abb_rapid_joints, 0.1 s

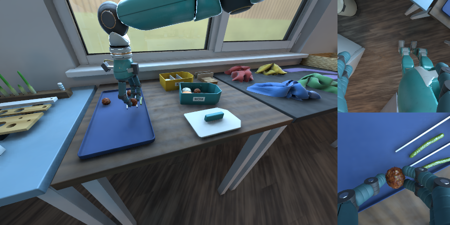R joints 75 53 -70 81 82 -80 102, 531 -234 55, 0 -1 -100, 53 -85 1, 24, tips 0 -20 145, 12 21 147, -12 22 146. L joints 126 88 -74 121 -50 104 -24, 298 239 424, 0 0 -100, 0 -100 0, 126, tips 0 75 145, 12 -74 147, -12 -74 147. Torso joints 477. Base. Head -46 36. Camera 169 -63 266, 57 -58 -58, -72 -70 0
T_ROB_R: MoveAbsJ [75.2,52.6,-70.5,80.9,81.7,-80.0,102.0], vmax, fine, tool0;
T_ROB_R: g_MoveTo 23.7;
T_ROB_R: Set_thumb [0.0,-19.7,145.4];
T_ROB_R: Set_index [11.5,20.6,146.5];
T_ROB_R: Set_middle [-11.5,21.5,146.3];
T_ROB_L: MoveAbsJ [126.5,87.9,-74.0,121.2,-49.8,103.8,-23.9], vmax, fine, tool0;
T_ROB_L: g_MoveTo 126.1;
T_ROB_L: Set_thumb [0.0,75.1,145.4];
T_ROB_L: Set_index [11.5,-74.1,146.5];
T_ROB_L: Set_middle [-11.5,-74.1,146.5];
Set_torso [476.6];
Set_base [0.0,0.0,0.0];
Set_head [-45.8,35.6];

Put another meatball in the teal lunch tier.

T_ROB_R: MoveAbsJ [75.3,52.9,-70.3,81.3,81.9,-80.3,102.3], vmax, fine, tool0;
T_ROB_R: g_MoveTo 8.8;
T_ROB_R: Set_thumb [0.0,-15.9,144.4];
T_ROB_R: Set_index [11.5,17.9,146.1];
T_ROB_R: Set_middle [-11.5,18.8,145.9];
